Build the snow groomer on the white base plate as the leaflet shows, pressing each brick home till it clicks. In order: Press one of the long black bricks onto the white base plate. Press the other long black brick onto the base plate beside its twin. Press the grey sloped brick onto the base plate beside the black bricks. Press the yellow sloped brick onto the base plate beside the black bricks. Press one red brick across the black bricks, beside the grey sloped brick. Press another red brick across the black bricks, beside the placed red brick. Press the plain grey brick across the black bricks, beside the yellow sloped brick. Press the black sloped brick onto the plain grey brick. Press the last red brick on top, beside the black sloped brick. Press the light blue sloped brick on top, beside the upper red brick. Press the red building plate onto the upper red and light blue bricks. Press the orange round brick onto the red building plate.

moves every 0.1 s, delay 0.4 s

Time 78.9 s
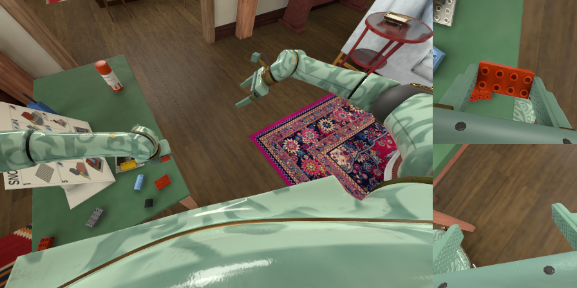C562 R523617373437576515523500597110e600562307 L441644311491597523592500538062e388557273

L451500515500501501500
L451502515
L452505515501501500500
L453509515501502500500
L455513514
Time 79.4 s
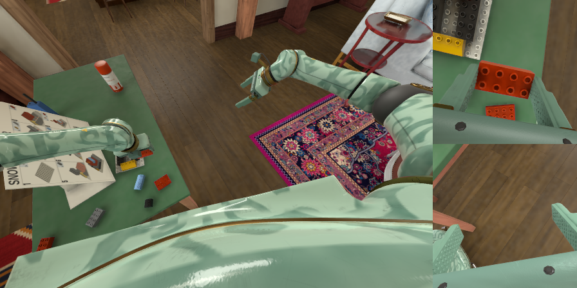C562 R523617373437576515523500597110e600562307 L419644318492597522593500537062e380553265

L464518511
L475520507500501501500
L488513503
L496504501
hold
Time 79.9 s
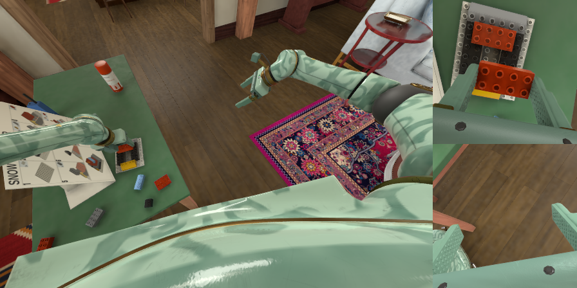C562 R523617373437576515523500597110e600562307 L395649326492597523594500535062e376553260

hold
L501501498500499499500
L500503497
L500507498500499499500
L500510499
L501511500
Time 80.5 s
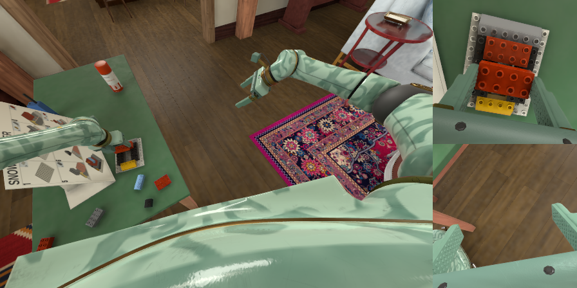C562 R523617373437576515523500597110e600562307 L390653327491597523594500534062e377556260

L501511500
L500510501
L499508501
L500507501
L500506500
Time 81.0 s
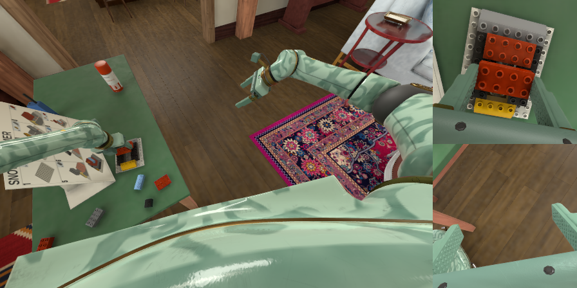C562 R523617373437576515523500597110e600562307 L390657326492597523594499535062e378558261

L500503500
hold
hold
L500500499
L499498499
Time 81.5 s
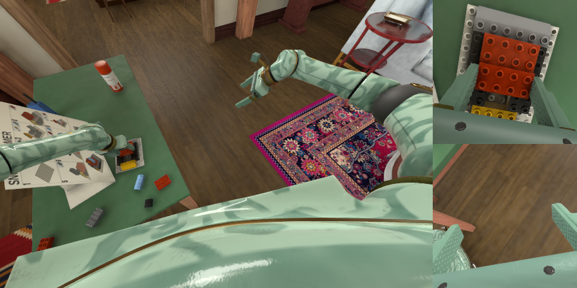C562 R523617373437576515523500597110e600562307 L390662327492597523594499535062e380561262

hold
L499499500
L500501500
L500502500
hold
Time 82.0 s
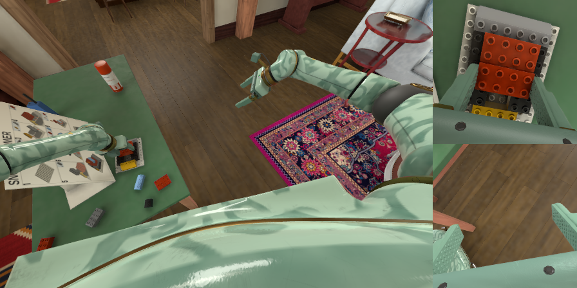C562 R523617373437576515523500597110e600562307 L389662327492597523594499535062e380561262

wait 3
L500504500
L500508500
L500511500498500500500
L500512500
L500512498499500499500
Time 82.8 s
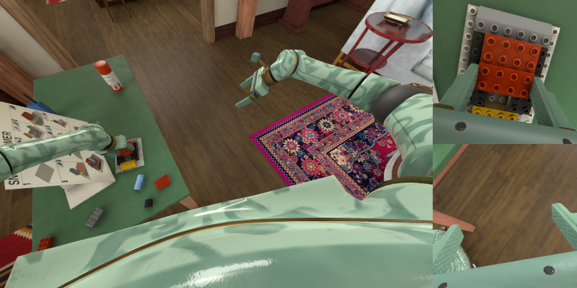C562 R523617373437576515523500597110e600562307 L389662327492597523594499535062e380562262

L500511497501500498500
L500509497500500498500
L500507497499500499500e501500502
L501504497
L501501497
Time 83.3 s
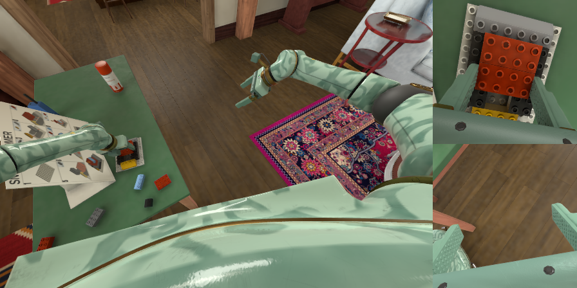C561 R523617373437576515523500597110e599562308 L389663328492597524594499535062e381563263

hold
hold
hold
hold
L500500499500500499528
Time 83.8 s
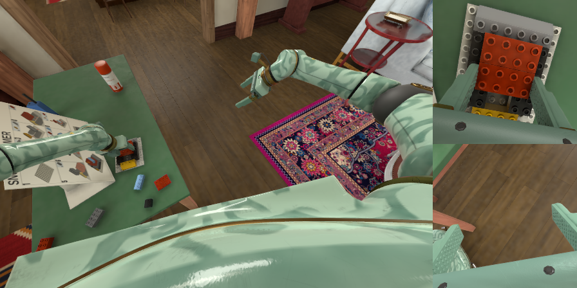C562 R523617373437576515523500597110e600562307 L389663327492597523594499535062e381561263

hold
hold
hold
L501492500
L500479499500499501500
L503469492502495501500
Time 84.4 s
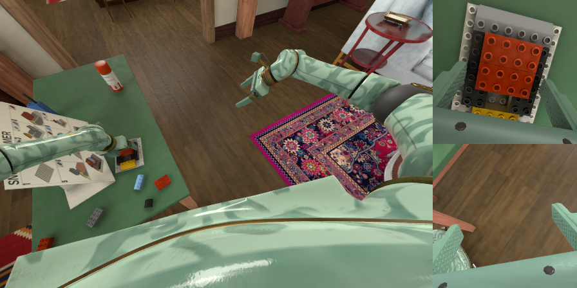C562 R523617373437576515523500597110e600562307 L389663327492597523594499535090e381561262

L509467480504490502500
L512470467505487503500
L512476458506485503500
L510482454506484503500
L506487451505484503500
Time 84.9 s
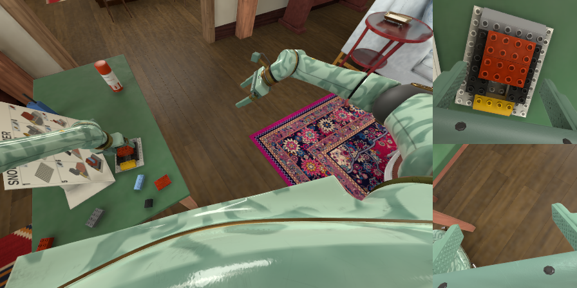C562 R523617373437576515523500597110e600562307 L390654325490596525592499540090e377557260

L501492449505484504500
L496497447505484504500
L491502447505485504500
L485506448504485505500
L480510451503485505500
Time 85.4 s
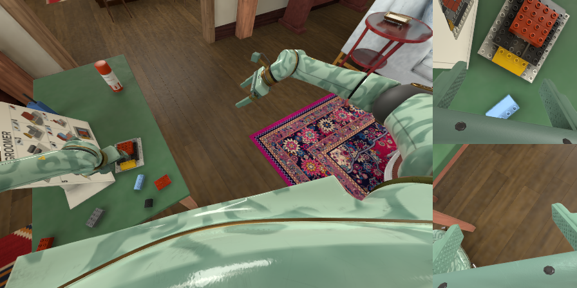C562 R523617373437576515523500597110e600562307 L395643305478593529579499561090e368552244

L477515454503484505500e498501480
L474519457503484505500
L472523460503485506500
L475526466503486506500
L481526474502488505500
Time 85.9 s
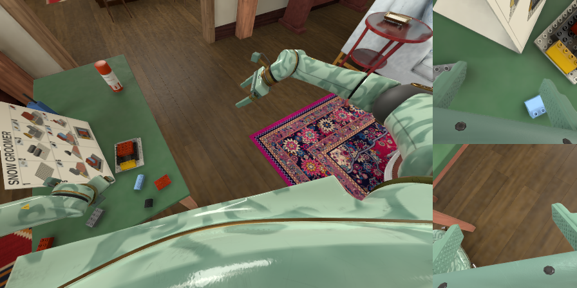C562 R523617373437576515523500597110e600562307 L388645276461588528557499582090e364553228

L488520484501491503500
L495510493
hold
hold
hold
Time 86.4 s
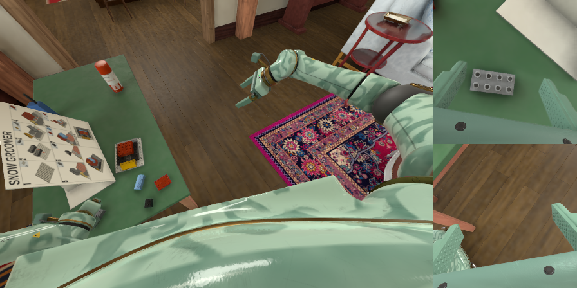C561 R523617373437576515523500597110e600562307 L376658258446582521535500594090e365558223

L501506498500499500500
L501513496500497500500
L501516497
L501515499
L501512500
L500508500
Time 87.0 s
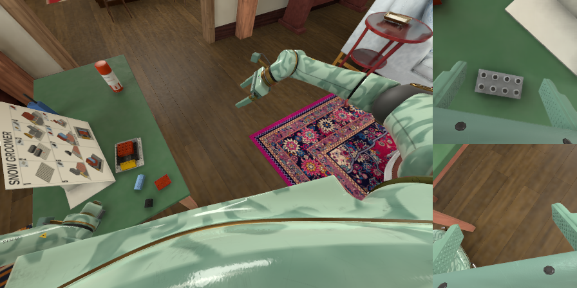C562 R523617373437576515523500597110e600562307 L376661257445581519532500595090e366560224

L500504500
hold
hold
L500500500500500500460
L500500500500500500460
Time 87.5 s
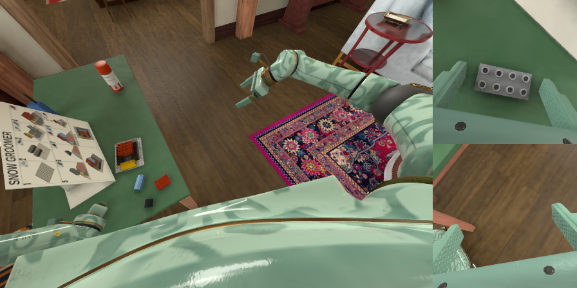C562 R523617373437576515523500597110e600562307 L376668256445581518531500595090e368565227

L500500500500500500460
L500500499500500500490
L500497499500500500490
L501485500499502500490e495489498
L503472503500504501500
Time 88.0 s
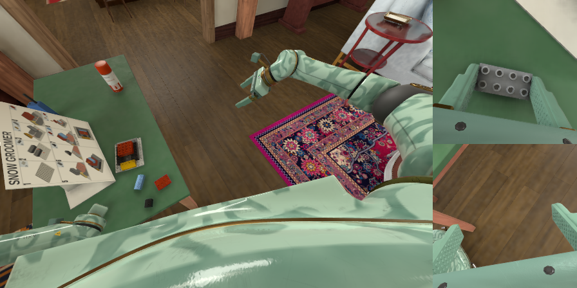C562 R523617373437576515523500597110e600562307 L376668256445581518531500595062e368565227

L512463511500509501500
L522460520500515500500
L529462529500518500500
L531468536500518500500
L530475543500518501500
L526480548500518500500
